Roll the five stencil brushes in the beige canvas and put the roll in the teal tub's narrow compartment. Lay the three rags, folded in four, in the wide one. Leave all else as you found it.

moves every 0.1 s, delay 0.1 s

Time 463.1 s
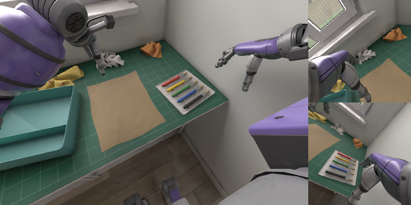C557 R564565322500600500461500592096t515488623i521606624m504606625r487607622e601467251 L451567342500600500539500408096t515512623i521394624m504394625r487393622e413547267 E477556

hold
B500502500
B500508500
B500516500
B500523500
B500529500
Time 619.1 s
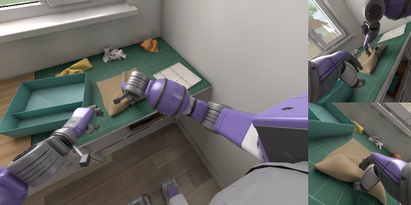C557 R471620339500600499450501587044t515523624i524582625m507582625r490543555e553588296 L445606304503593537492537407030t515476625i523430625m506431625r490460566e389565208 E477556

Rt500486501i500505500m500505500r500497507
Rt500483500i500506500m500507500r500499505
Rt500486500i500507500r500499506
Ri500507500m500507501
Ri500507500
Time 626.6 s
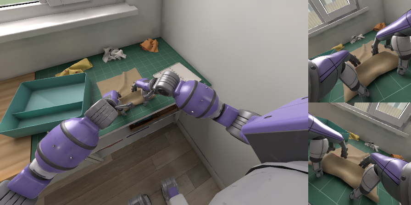C557 R482618342475597499443486581085t515497624i524597625m506597626r490540566e574588288 L461618330513597521541514410085t515503625i523403625m506403625r490460566e415586240 E477556

hold
R500500501
R499500502 L499500501
R498500503 L498500503
R498499503 L497499504
R498499503499500499500 L498498504499500500500
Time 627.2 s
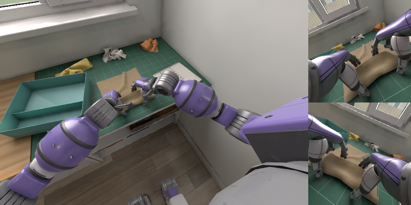C557 R482618343475597499443486581085t515497624i524597625m506597626r490540566e574588289 L460618330513597521541514410085t515503625i523403625m506403625r490460566e415586240 E477556

R498498503 L498498504498500499500
R498498504498500499500 L498498504497500499500
R498498504497500498500 L498498504497500499500
R497498504 L498498503498500499500
R497498504498500499500 L497498503498500499500
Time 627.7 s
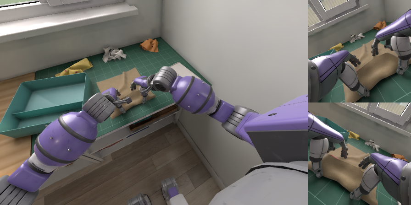C557 R481617345477597496443490582085t515497624i524597625m506597626r490540566e571587291 L460617332515597517542510410085t515504625i523403625m506403625r490460566e415584243 E477556

R498498503498500499500 L497498504498500499500
R498499504498500498500 L498499505498500499500
R498499504498500498500 L498499504498500499500
R497499504498500499500 L497499504498500499500
R497499504498500499500 L497499504498500499500
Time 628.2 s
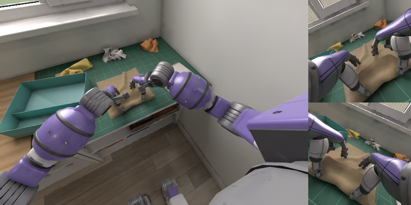C557 R480617346480598492443495582085t515497624i524597625m506597626r490540566e568586294 L458617334516598514542506409085t515504625i523403625m506403625r490460566e415583245 E477556

R498499504 L498499504498500499500
R498499504499500499500 L498499504498500499500
R498500504499500499500 L498500504498499499500
R497500504499500499500 L498500504
R497500504498500499500 L498500504499500499500
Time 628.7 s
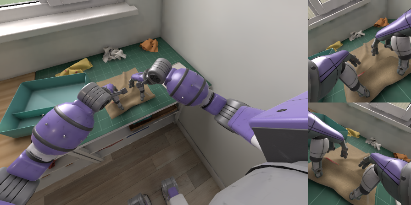C557 R479616348482598490443498582085t515497624i524597625m506597626r490540566e566585296 L457616336518598510542502409085t515504625i523403625m506403625r490460566e415582247 E477556

R498499504 L497499504
R498498504499500499500 L497499504499500500500
R498496504 L498496503499500500500
R498493503 L498493503
R499490502 L498490502
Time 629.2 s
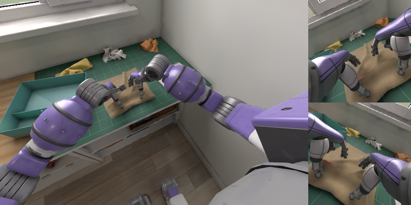C557 R477615350483598488443500582085t515497624i524597625m506597626r490540566e563584299 L456615338519598509542500409085t515504625i523403625m506403625r490460566e416581249 E477556

R499489502 L499489502
R499491502 L499491502
R499494502 L500494502
L500497501
R500499500
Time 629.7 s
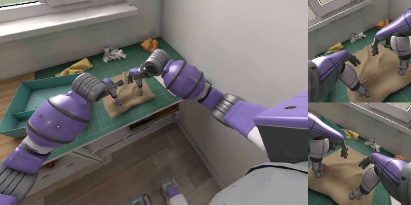C557 R477611351483598488443500582085t515497624i524597625m506597626r490540566e562583300 L456611339519598509542500409085t515504625i523403625m506403625r490460566e415580250 E477556

hold
hold
R501500498 L502500497
R503501495 L504501495
R505502490 L506502491e498501497
R506502487 L507502489
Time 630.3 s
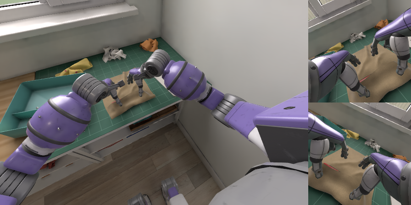C557 R478611350483598488443500582085t515497624i524597625m506597626r490540566e563583300 L457611338519598509542500409085t515504625i523403625m506403625r490460566e415580250 E477556

R506503486 L508502488
R506503487 L509504488
R505506491 L507506491
R504508494 L504508494
R502509496 L502509496
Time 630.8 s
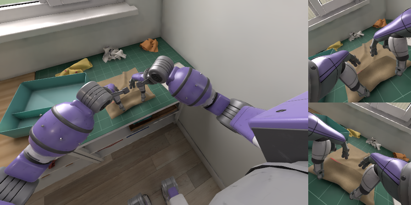C557 R480613344483598488443500582085t515497624i524597625m506597626r490540566e567585296 L460613332519598509542500409085t515504625i523403625m506403625r490460566e415582247 E477556

R501509496 L502510497
R501509497 L501509498
R501508499 L501507499
R500507500501500500500 L500507500
R500507500 L500507500
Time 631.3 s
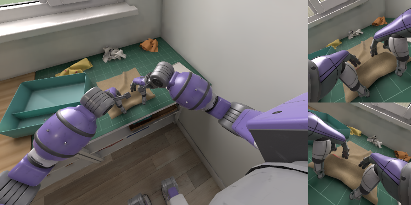C557 R481617342483598488443500582085t515497624i524597625m506597626r490540566e569586294 L461617331519598509542500409085t515504625i523403625m506403625r490460566e416583245 E477556

R500505500 L500505500
R500503500 L500503500
hold
R500501500
hold
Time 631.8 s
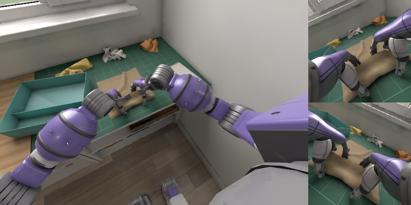C557 R481619342483598489443499582085t515497624i524597625m506597626r490540566e569587293 L461619331519598509542500409085t515504625i523403625m506403625r490460566e416584245 E477556

hold
Rt500504500i500497500m500498500 L501500499t500498500i500503500m500503500
R501500499t500510500i500492500m500492500 L501500498t500493500i500508500m500508500
R502500498t500513500i500488500m500489500 L501500498t500489500i500512500m500512500
R502500498t500506500i500490500m500489500 L501500498t500490500i500510500m500510500
R501500498t500505500i500495500m500495500 L501500498t500496500i500505500m500505500
R501500498t500501500i499500500m500500499 L501501498t500497500i500503500m500503500
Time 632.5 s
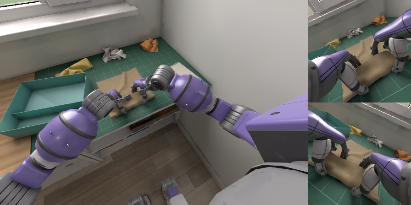C557 R482619342483598489443499582063t515508624i524586625m506587626r490540566e569587293 L461619330519598509542500409064t515494625i523414625m506415625r490460566e416584244 E477556

R502500498t500507500i499498500m500498499r500500499 L501500498t500497500m500501500
R502500498t500507500i500497500r500500497 L501500497i501500500
R502500498 L501500497i500502500m500502500
R501500498t500505500i500496500m500497500r500500497 L501500498t500496500i500504500m500504500r500500497
Rt500505500r500500497
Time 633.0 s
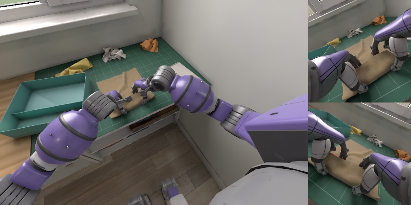C557 R482619341483598489443499582059t515511624i524585625m506585625r490540563e570587292 L462619329519598509542500409060t516491625i524415625m506416625r490460566e416585243 E477556

Lt499495500m500504499r500500497
Rt500499500i500498500m500498500r500500504 Li500504500r500500497
Ri500497500
Lr500499497
Rt500501500m500498500
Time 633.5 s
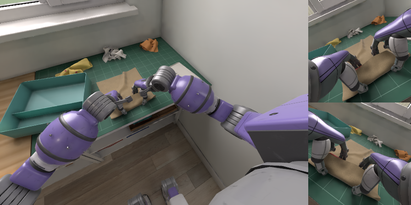C557 R482619341483598489443499582060t515510624i524584625m506584625r490540564e571587292 L462619329519598509542500409059t515491625i524417625m506418625r490460561e416585243 E477556

Rt500502500
Ri499497500
Rm500498501
Rt500503500
R501500499t499499500i500501500m500502500
Rt499492500i500508500m500509500 L500500499t500499500i500499500m500498500r500500501
R501500498t499485500i500513500m499516499 L501500498t500508500i500491500m500489500r500501504
R502500497t500486500i500514500m500514500 L502500497t500513500i500485500m500484500r500501506
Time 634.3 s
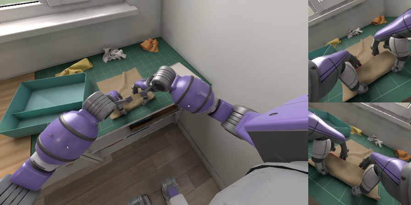C557 R483619340483598489443499582064t515507624i523586626m506586626r490540566e571587292 L462619329519598509542500409059t515492625i524417626m506417625r490459559e416585243 E477556

R502500497t501492500 L502500496t500513500m500486500r500501505
R503500497t501498500i500503500m500502500 L502500496i500493500r500500503
R502500496 L502501496
R502500496 L502501496
R502500496 L502500496
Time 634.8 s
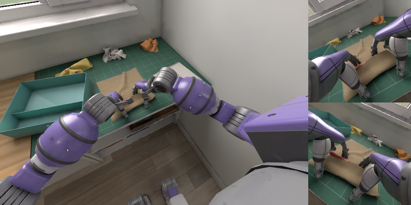C557 R484619339483598489443499582091t515494625i524600626m506600626r490540566e572587291 L463619327519598509542500409090t515506625i524401626m506401625r490460566e416585242 E477556

R502500497 L502500496
R502501497 L502500497
R502500497 L502500497
R501500497 L502500498e498498500
R501500497 L502500498
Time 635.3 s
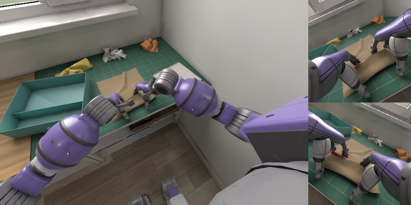C557 R485619337483598489443499582091t515494625i524600626m506600626r490540566e574587290 L464619325519598509542500409090t515506625i524401626m506400625r490460566e416586241 E477556

R501500498 L501500498
R502500498 L501500497
R502500497 L501500497
R502500497 L502500497
R502500498 L502500498
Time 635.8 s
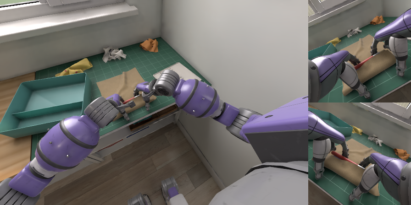C557 R485619336483598489443499582091t515494625i523600626m506600626r490540566e575587289 L465620324519598509542500409090t515506625i524401626m506400625r490460566e416586241 E477556

R501500498 L502500498
R501500497 L501500497
R501500497 L501500497
R502500498 L501500497
R502500498 L502500498
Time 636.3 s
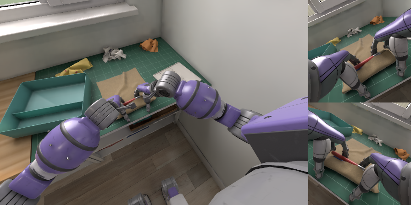C557 R486619334483598489443499582091t515494625i523600626m506600626r490540566e576587288 L465619322519598509542500409090t515506625i524401626m506400625r490460566e416586240 E477556

R501500497 L502500498
R501500497 L502500498
R501500497 L501500497
Re504498502 L501500498
R501500499 L501501499
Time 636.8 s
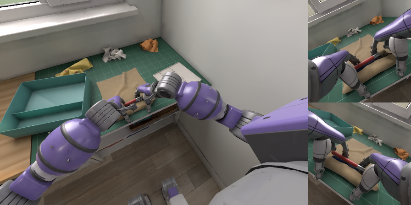C557 R487619333483598489443499582091t515494625i523600626m506600626r490540566e576587287 L466619321519598509542500409090t515506625i524401626m506400625r490460566e416587240 E477556

hold
hold
hold
R500500501 L500499500
R499499501 L499498501
R499496502 L498496502
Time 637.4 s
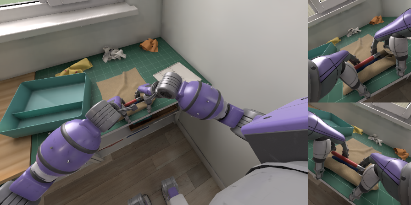C557 R487619333483598489443499582091t515494625i523600626m506600626r490540566e577586288 L466619321519598509542500409090t515506625i524401626m506400625r490460566e416587240 E477556

R499495503 L497495503
R500493504 L497493502
R501492503 L497492500
R503489502 L497490499
R504488502 L497488498
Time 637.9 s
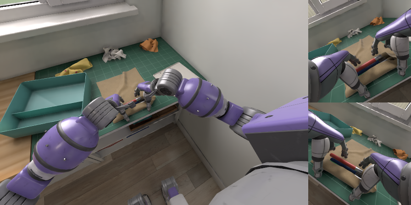C557 R487616334483598489443499582091t515494625i523600626m506600626r490540566e577586289 L465616322519598509542500409090t515506625i524401626m506400625r490460566e416586241 E477556

R503488502 L497488498
R504488502 L496488497
R505488501 L496489496501501501500
R507489501501499500500 L496489495501502501500e491493499
R509490500504499499500 L494490493501504503500
